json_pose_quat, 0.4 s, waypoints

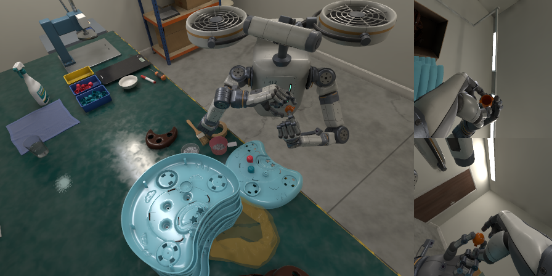R 376 1 324, 21 80 -56, -20 59 78, 28, tips 15 17 125, 15 76 125, 6 43 74, -10 40 66, -22 39 60. L 381 10 311, -22 -33 92, -97 -2 -24, 14, tips 15 -24 124, 15 -62 126, 7 -44 66, -10 -42 59, -22 -40 54. Camera 1032 -115 904, -64 -18 -74, -15 98 -10
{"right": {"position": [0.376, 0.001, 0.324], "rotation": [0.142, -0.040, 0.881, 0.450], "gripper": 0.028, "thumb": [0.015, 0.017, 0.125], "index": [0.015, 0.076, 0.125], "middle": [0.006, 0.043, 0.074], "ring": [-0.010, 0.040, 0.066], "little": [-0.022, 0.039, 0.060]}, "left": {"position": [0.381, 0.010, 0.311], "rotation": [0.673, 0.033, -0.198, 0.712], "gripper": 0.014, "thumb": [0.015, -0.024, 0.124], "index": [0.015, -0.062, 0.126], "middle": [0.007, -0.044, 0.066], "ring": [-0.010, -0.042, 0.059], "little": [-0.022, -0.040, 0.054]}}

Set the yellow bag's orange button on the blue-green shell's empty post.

{"right": {"gripper": 0.015, "thumb": [0.015, 0.026, 0.125], "index": [0.015, 0.067, 0.125], "middle": [0.006, 0.043, 0.075], "ring": [-0.010, 0.040, 0.065], "little": [-0.021, 0.039, 0.060]}, "left": {"gripper": 0.000, "thumb": [0.016, -0.032, 0.123], "index": [0.016, -0.056, 0.124]}}
